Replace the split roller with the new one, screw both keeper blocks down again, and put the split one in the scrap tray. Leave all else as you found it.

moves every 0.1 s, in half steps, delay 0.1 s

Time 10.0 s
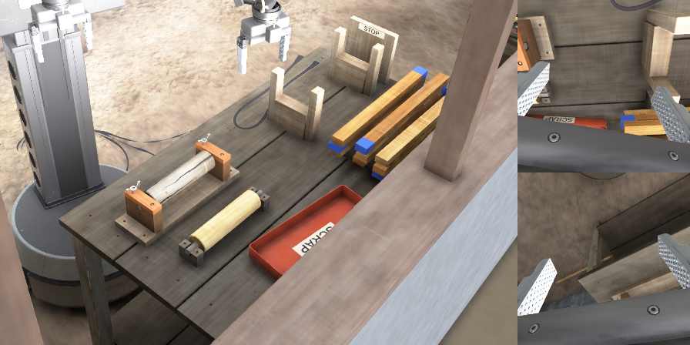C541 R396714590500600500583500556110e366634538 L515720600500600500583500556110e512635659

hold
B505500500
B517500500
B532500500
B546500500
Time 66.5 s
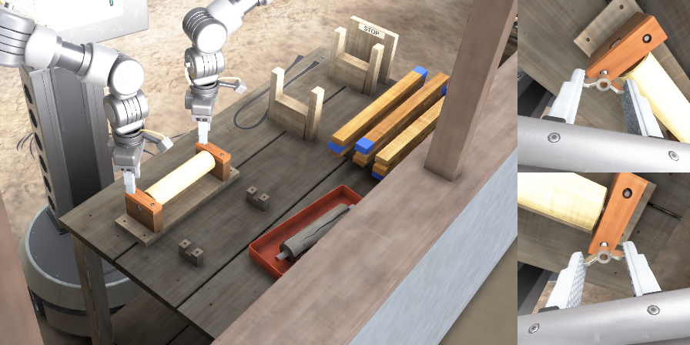C541 R443755523500600500493500400041e394651508 L481755569500600500493500400041e524656601

hold
R500502500 L500502500
R500504500 L499506498
R500510500 L499510498
R500512500 L500512500
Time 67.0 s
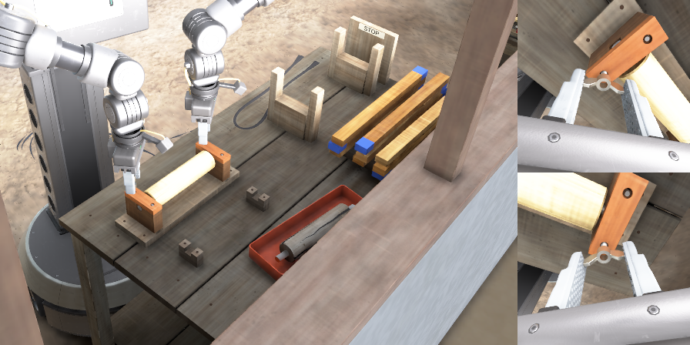C541 R443756523500600500493500400041e394652508 L481756569500600500492500400041e524657600

R500512500 L500512500
R500510500499506498500 L500508500498506501500
R500506500500538500500 L500504500500538500500
R500502500500576500500 L500502500500574500500
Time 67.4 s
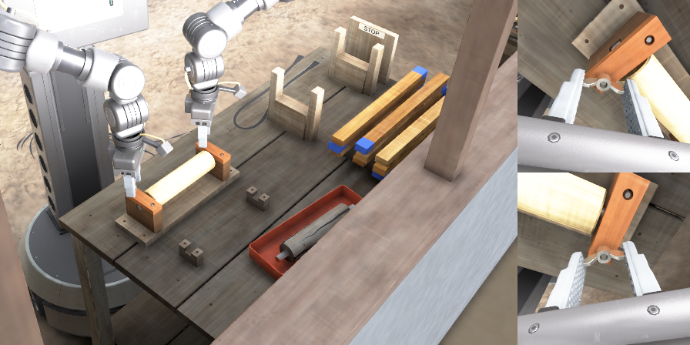C541 R443758523500600500484500401041e394654507 L481757569500600500483500401041e524659600

R500502500500602500500 L500502500500600500500e498490499
R500502500500610500500 L500502500500608500500
R500502500500614500500e493522491 L500502500500612500500
R500502500500608500500 L500502500500608500500
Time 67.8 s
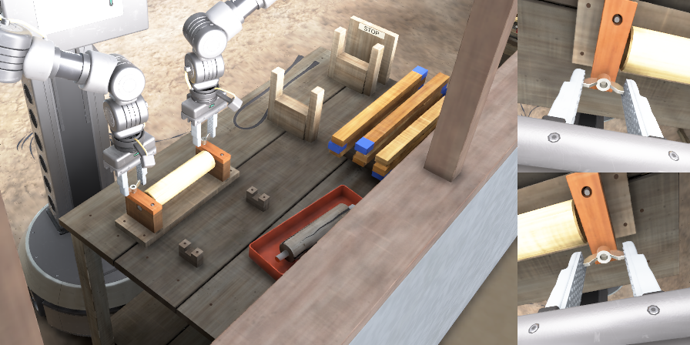C541 R443758523500600500421500438041e392659505 L481757569500600500421500438041e523657600

R500502500500570500500 L500502500500572500500
R500502500500530500500
hold
hold
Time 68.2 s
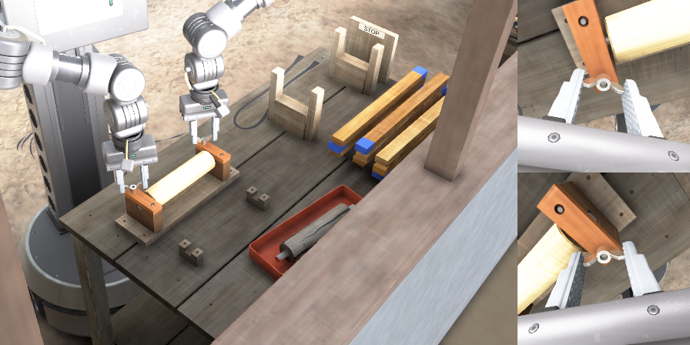C541 R443758523500600500406500466041e392661504 L481757569500600500406500466041e523656599

R500502500500500500519 L500502500500500500519
hold
hold
hold
hold
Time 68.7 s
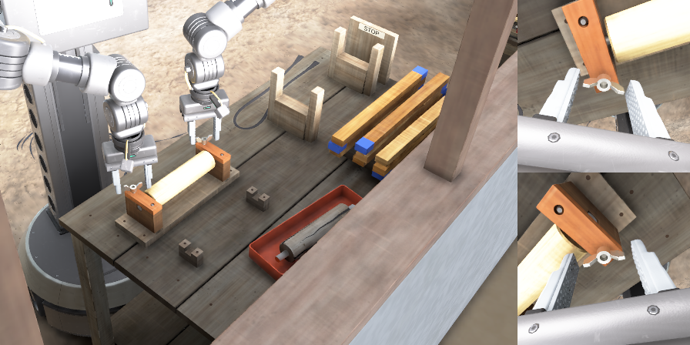C541 R443758523500600500406500466060e392661504 L481758569500600500406500466060e523657599

hold
R499498496 L499498504
R497498476 L499498525
R494498456 L505498546
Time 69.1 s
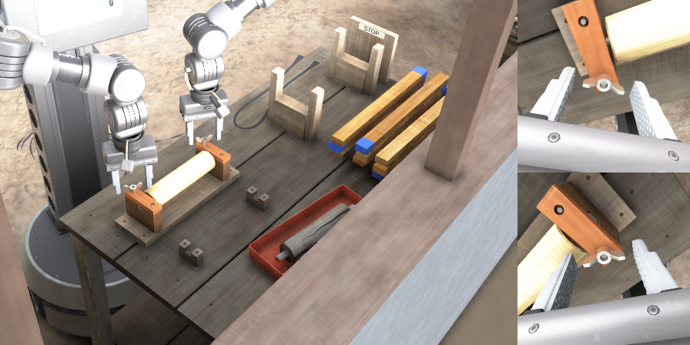C541 R443758522500600500406500466060e391661504 L481758570500600500406500466060e524657600

R472498454 L527498551e528492542
R452498468500496500500 L550498536500498500500
R444498487500486500500 L558500513500486500500
R454500505500474500500 L549500490500474500500
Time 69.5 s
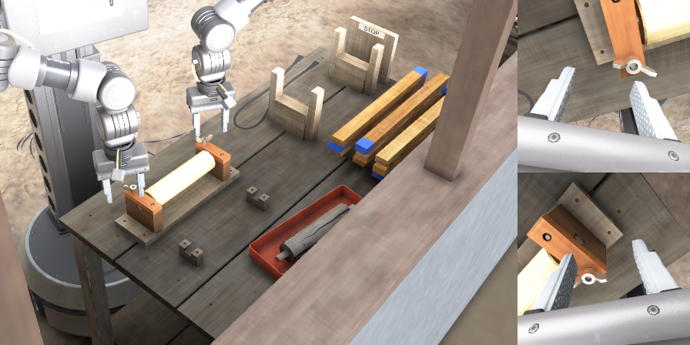C541 R437758514500600500407500464060e383660500 L487757578500600500406500465060e530656610

R467500524500466500500 L535500469502468499500
R481500536500466500500 L517500456502466499500
R499500540501466502500 L489500455499466498500
R520500534500464500500e532490516 L465500470498466499500
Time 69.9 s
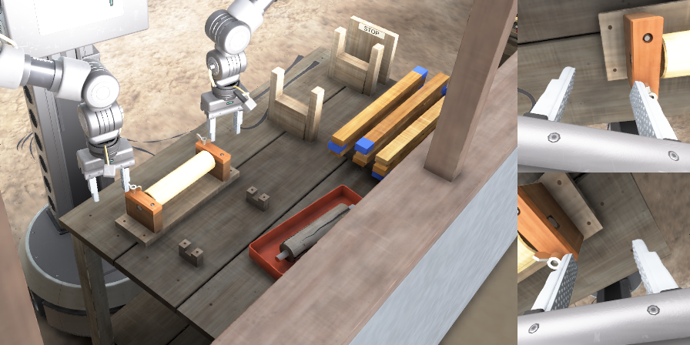C541 R431757519500600500417500445060e382659499 L493758572500600501417500445060e529657608

R540500516500464500500 L448500498498468501500
R553500497500466500500 L442500523500468500500
R556500476500466500500 L450502545500466500500
R549500459500466500500 L467500559500466500500e501500502
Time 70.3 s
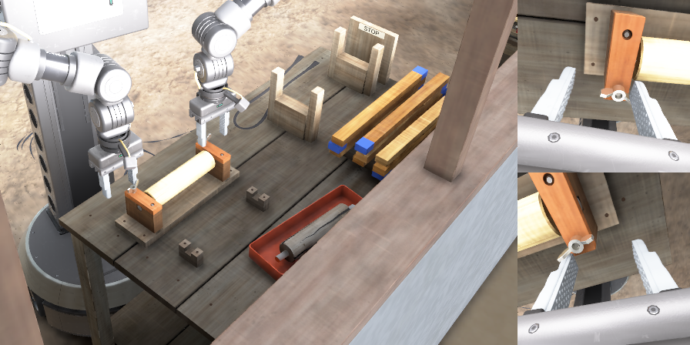C541 R439758521499600500433499426059e390658504 L483758572500600500431500427060e526658602

R531500448499466498500 L495500555501466502500e515498523
R509500450499466498500 L523500539501468502500
R483500463499466498500 L542502515500468500500
R467500478500466500500 L548500493500468500500
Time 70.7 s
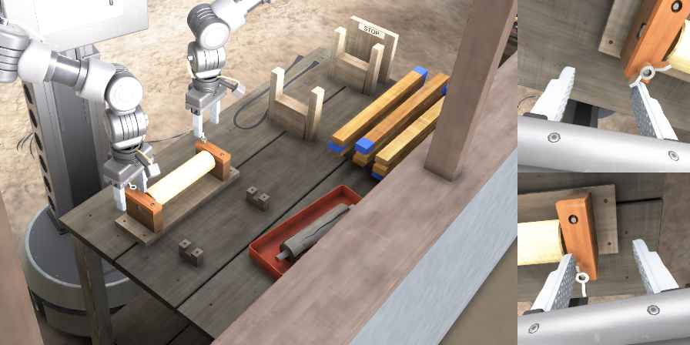C541 R444758512500600500453500412060e390657504 L483758582500600500451500413060e529658608

R456500498500466500500 L535500469502466499500
R459500516500466500500 L515500456500466500500
R471502531500464500500 L480500458500466500500
R494500539500464500500 L452500470500466500500
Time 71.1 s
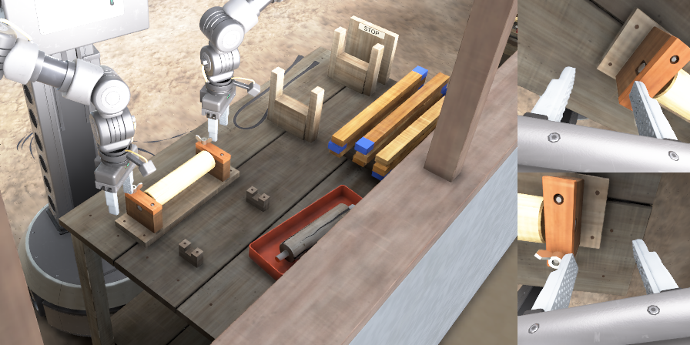C541 R437758513500600500476500403060e385655502 L489758576500600500472500404060e529658608

R525500539500464500500 L435500489500468500500
R548500530501466502500e553494533 L432500511498468501500e464498454
R563500516501466502500 L445500532498468501500
R564498499500466500500 L471500545500468500500
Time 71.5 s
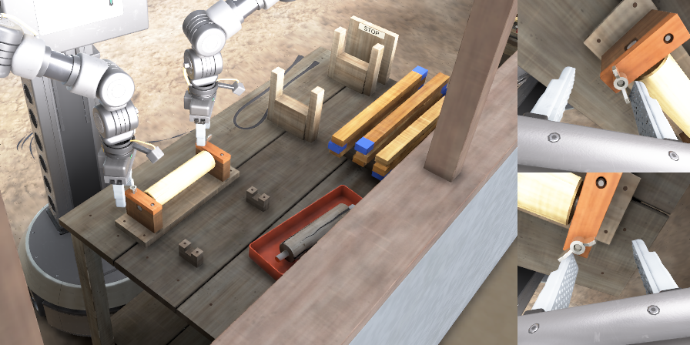C541 R442758518499600500500500400060e394653507 L477758575500600500496500400060e523658599

R553500481499466498500 L504500545501468502500
R534500467500466500500 L533500534501466502500
R506500463500466500500 L547500514500466500500
R485500463499466498500e476504482 L548500493502466499500
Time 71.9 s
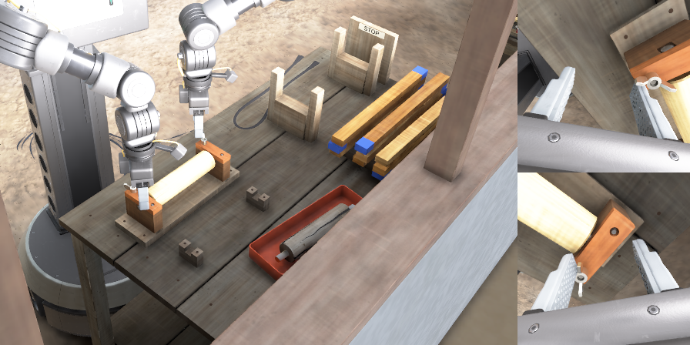C541 R451758515499600500525500403060e399654511 L478758582500600500519500402060e527659605

R466500474499466498500e463502473 L528500467502468499500
R456502490500466500500 L501500450500468500500
R460502511500466500500 L468500447499466498500
R476500532500466500500 L448500456499466498500
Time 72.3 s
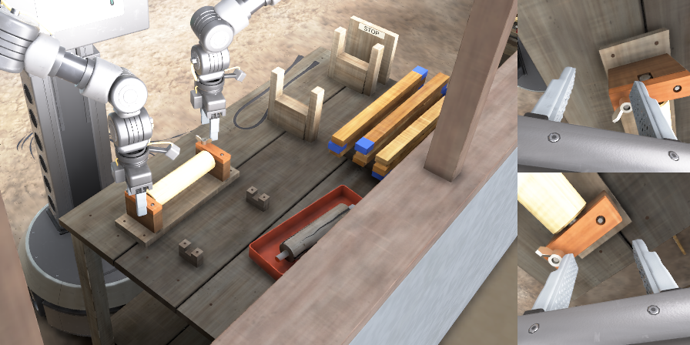C541 R445758511500600500548500412060e393653506 L482758576500600500541501409060e526659603

R498500544500464500500 L441500475498466501500
R515500546500464500500 L445500495498468501500
R526500541500466500500 L459500509498468501500
R530498533500468500500 L475500515500470500500
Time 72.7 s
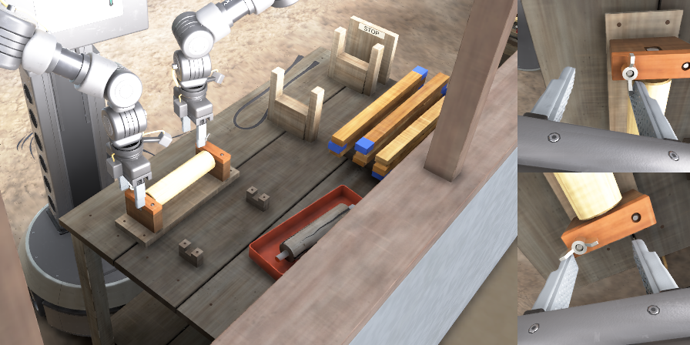C541 R445758519500600500568500426059e396652509 L472758572501600500562500421061e519660594

R521498521500480500500 L489500511501480502500e495496495
hold
hold
R499500498502500499500
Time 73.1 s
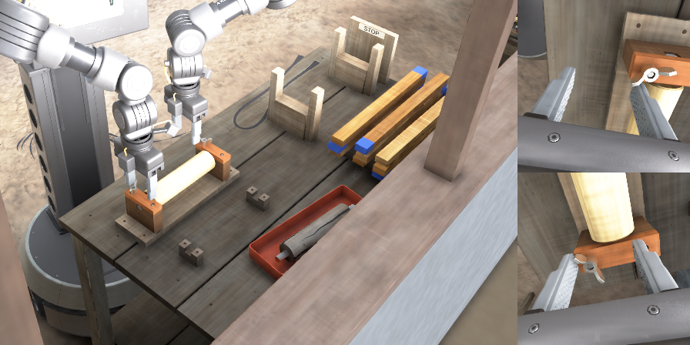C541 R448758522500600499576500435060e399651511 L469758573500600500571500429060e519660593

hold
hold
hold
R508500508500488500500 L498500499500486500500
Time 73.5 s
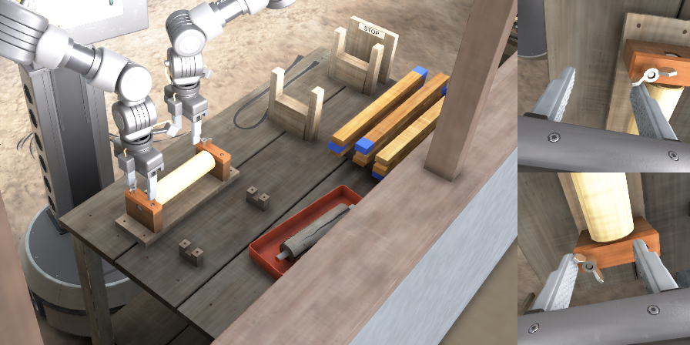C541 R448758522500600500576500435060e399651511 L469758573500600500570500429060e519660593

R516500514500474500500 L495500497500470500500
R523500514498468501500 L493500498500464500500
R526500511498468501500 L493500498500462500500
R525500508500468500500e515512510 L495500497500462500500
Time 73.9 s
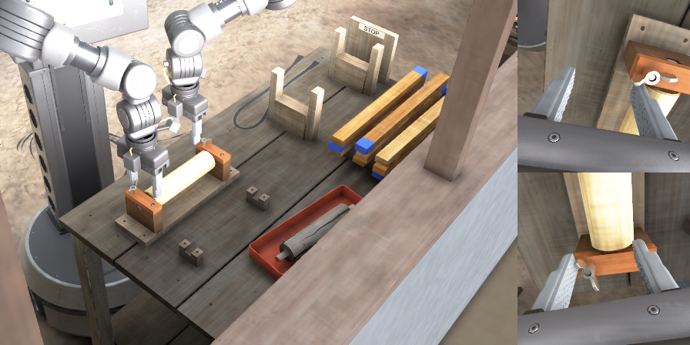C541 R451758524500600500586500449060e403651515 L469758573500600500583500444060e518660592

R521500502502468499500e510514506 L497500497500462500500
R517500495500468500500e508508506 L497500497500464500500
R516500489499468498500e505506503 L497500497500464500500
R511500487499468498500e499510496 L499500496500464500500
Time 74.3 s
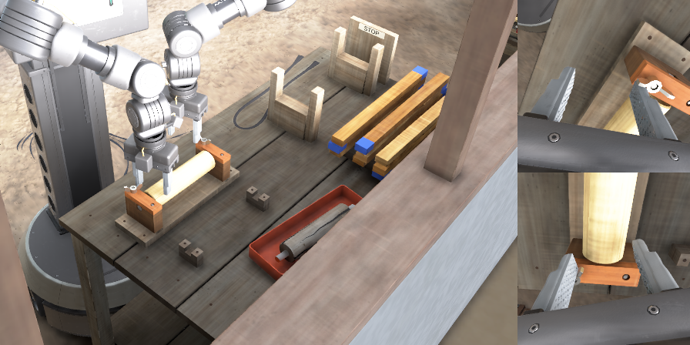C541 R455758524500600500595500470060e405653516 L468758572500600500595500468060e517661592

R505500488500468500500e499508496 L499500496500462500500
R499500490500468500500e500498500 L498500494500462500500
R499500498500470500500 L499500488500466500500
R496500530500480500500 L504500462500478500500
